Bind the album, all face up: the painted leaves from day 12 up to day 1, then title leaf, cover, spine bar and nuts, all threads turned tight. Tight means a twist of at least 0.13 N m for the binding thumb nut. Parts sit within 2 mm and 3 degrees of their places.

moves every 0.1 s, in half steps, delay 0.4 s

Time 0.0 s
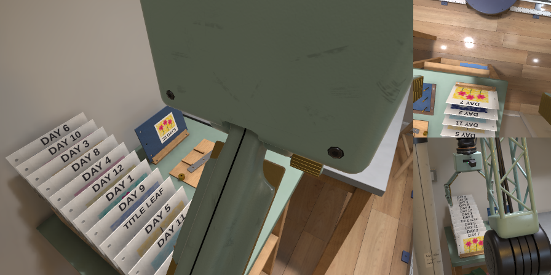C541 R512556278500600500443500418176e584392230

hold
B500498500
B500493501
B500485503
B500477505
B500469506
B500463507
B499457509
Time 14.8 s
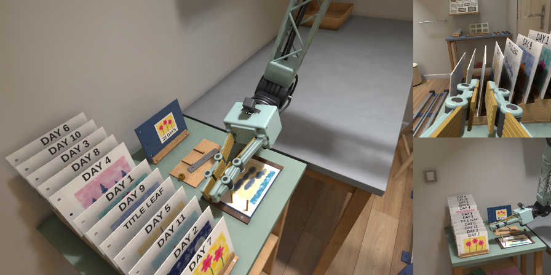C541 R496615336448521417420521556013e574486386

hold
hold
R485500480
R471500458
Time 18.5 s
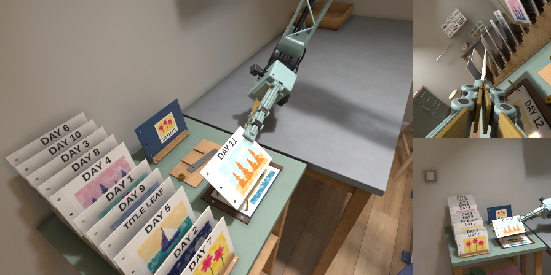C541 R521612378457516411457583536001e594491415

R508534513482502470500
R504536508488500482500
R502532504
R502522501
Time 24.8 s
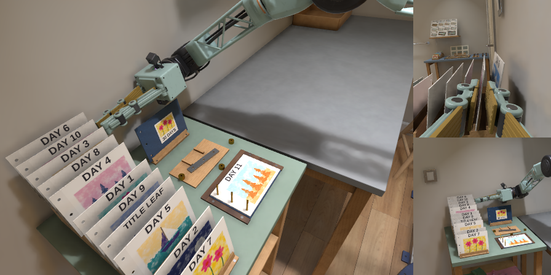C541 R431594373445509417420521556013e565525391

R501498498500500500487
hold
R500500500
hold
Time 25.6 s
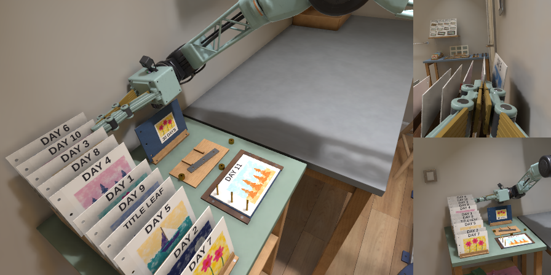C541 R429594370444509417420521556001e563526388

R507490512500502500500
R516478526
R535470551501504498500
R553472571
R569470594501502498500
R574474604
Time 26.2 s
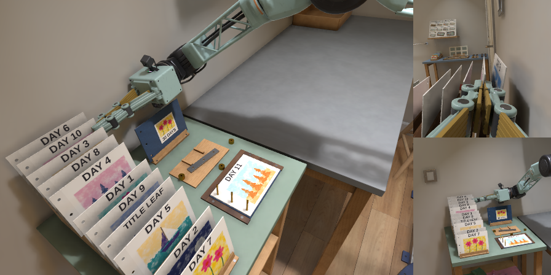C541 R430593371444508418420521557001e563525389

R578474609
R579478605499496497500
R586492580493496488500
R593512549484498477500
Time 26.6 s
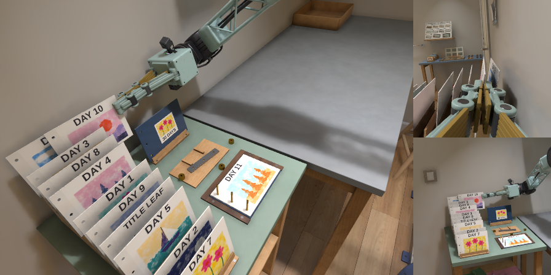C541 R442587387440509420423521560001e571514397

R601534509474500463500
R607552479470498452500
R611558462466494447500
R613562459465492445500
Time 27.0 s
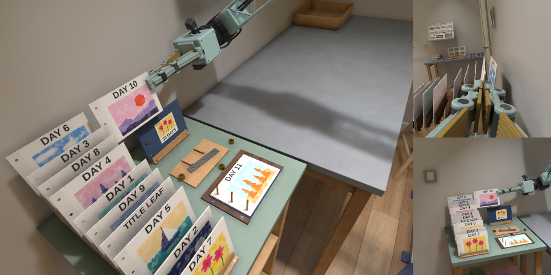C541 R460584407441510420424528559001e582509409

R611562458465492445500
R613562456466492443500
R613564456465492442500
R611562458465492445500
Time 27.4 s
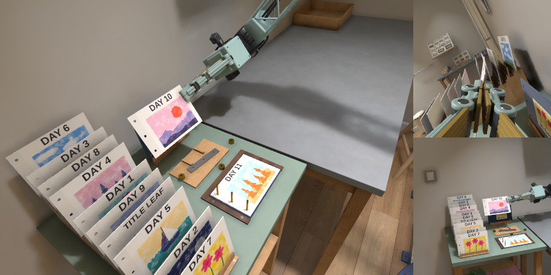C541 R483595402441509420442564550001e589500414

R606564461467492449500
R593562464471492454500
R569560474478494465500
R543552483486494478500
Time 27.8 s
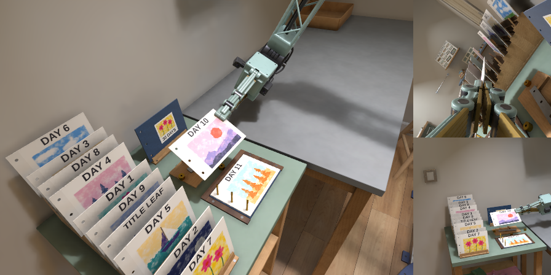C541 R507608393445510417475593528001e594498418

R520540492
R505526496501496496500
R501514498
hold
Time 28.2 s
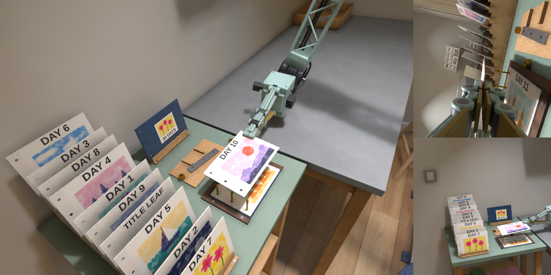C541 R524620387448508415502600508001e598504424

R500500500
hold
hold
R500506500
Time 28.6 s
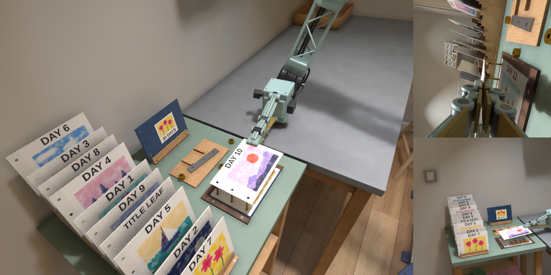C541 R526625386451508413505600507001e597509425

R499510502
R499510502
R500510500
R500512500
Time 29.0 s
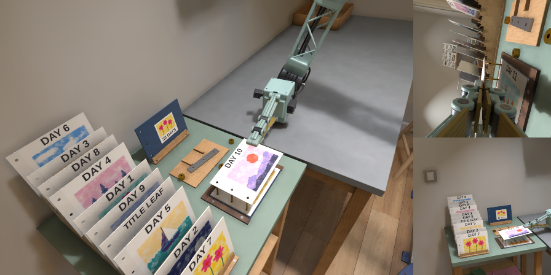C541 R526625386450509414505600507001e597508425

R500514500
R498516499505500496500
R498520499509500494500
R499518497510500492500
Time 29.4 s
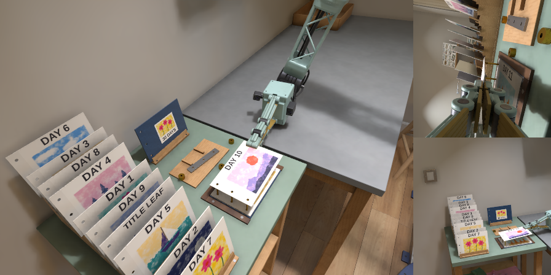C541 R526628386451509414505600507001e597511426

R498516499509500494500
R498508499508500496500
R500502500504500498500
hold
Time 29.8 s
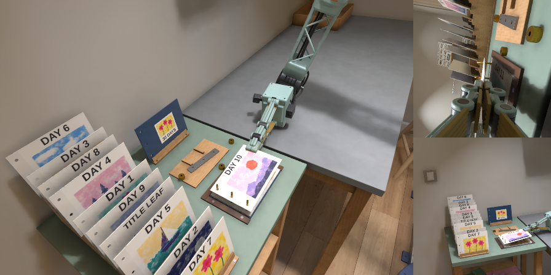C541 R526632386451513414508599510001e597512425

hold
R500502500500500500515
hold
hold
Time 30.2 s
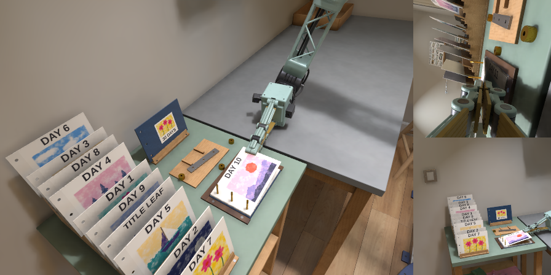C541 R526633386451517415510598514001e596509425

hold
hold
hold
hold
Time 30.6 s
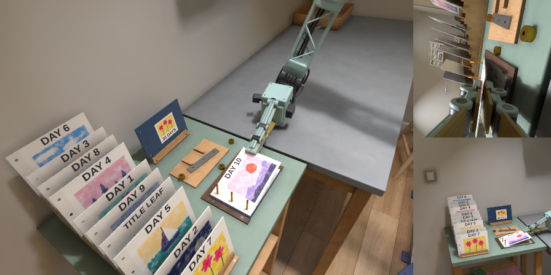C541 R526633386451517415510598514012e597509425

hold
R506498509
R512494521
R516480530504498508500
R510462531510496517492
R487446513518494530500
R457440488527492543500
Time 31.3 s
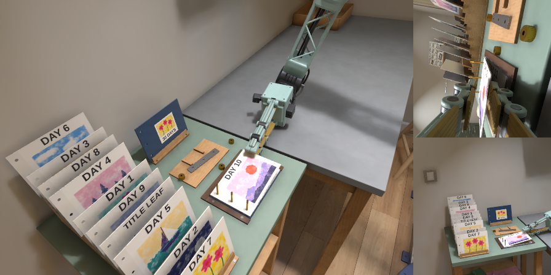C541 R526633386451517415510598514021e597509425

R431452455531490550500
R416464438533488551500
R409472428531490553500
R409472428533492554500
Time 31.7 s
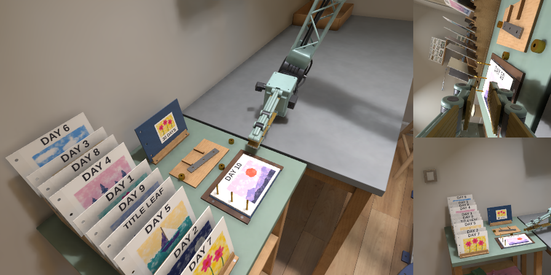C541 R527626392451518415497598522019e601503426

R409474428533492554500
R409474428531492553500
R409474428531494553500
R412474430528494551500
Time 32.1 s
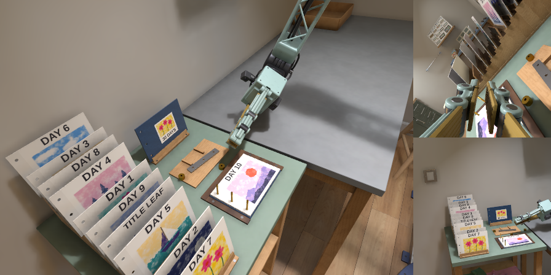C541 R510617380451520415459581542013e591495414

R424480434523496540500
R437488443517498529500
R461490458509502516500
R477498477
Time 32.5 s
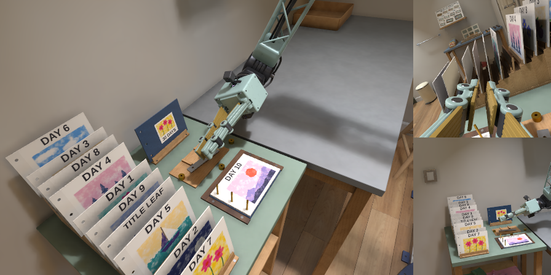C541 R490611364450521416429546554013e580492399

R492500490
R498502496
hold
hold
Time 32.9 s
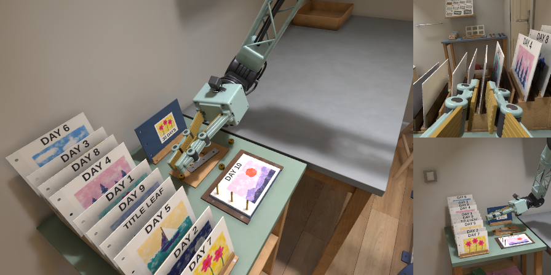C541 R477608352449521417419522555013e573490388

R485500480
R471500458
R468502451502500501500
R475500466
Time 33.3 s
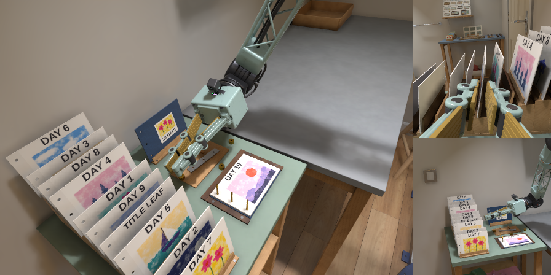C541 R476608350447520417420521556013e573490387

R485498483
hold
hold
R502500501500500500487
